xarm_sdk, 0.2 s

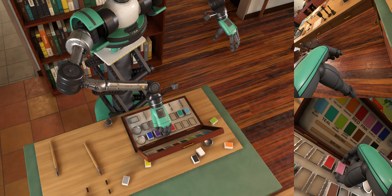R 532 -216 40, 4 2 -100, 92 -40 3, 17, tips 15 24 124, 15 68 125, 7 45 62, -10 44 56, -22 41 51. L 448 342 148, 1 0 -100, -100 -1 -1, 96, tips 15 12 123, 21 -106 124, 4 -106 125, -13 -107 122, -28 -104 102. Base. Camera 903 -722 1075, -42 44 -79, 72 69 0
right.set_servo_cartesian([531.7, -216.1, 39.9, 178.4, -2.0, 66.4])
right.set_gripper_position(150)
right.move_thumb(15.5, 24.3, 124.2)
right.move_index(15.4, 67.8, 125.4)
right.move_middle(6.7, 44.8, 62.3)
right.move_ring(-10.0, 43.5, 56.2)
right.move_little(-21.7, 41.3, 51.2)
left.set_servo_cartesian([448.5, 342.4, 148.0, -179.6, 0.2, -89.7])
left.set_gripper_position(850)
left.move_thumb(15.1, 12.0, 123.1)
left.move_index(21.1, -105.7, 124.2)
left.move_middle(4.0, -106.2, 125.3)
left.move_ring(-12.5, -106.9, 121.6)
left.move_little(-28.1, -104.4, 102.2)
base.move(0.0, 0.0, 0.0)

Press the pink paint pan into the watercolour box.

right.set_servo_cartesian([531.8, -216.0, 36.6, 178.4, -2.0, 66.4])
right.set_gripper_position(17)
right.move_thumb(18.3, 46.3, 118.2)
right.move_index(18.5, 46.8, 118.5)
right.move_middle(6.7, 44.8, 62.2)
right.move_ring(-10.2, 43.7, 56.1)
right.move_little(-21.1, 40.7, 51.9)
left.set_servo_cartesian([448.7, 342.4, 147.9, -179.6, 0.2, -89.7])
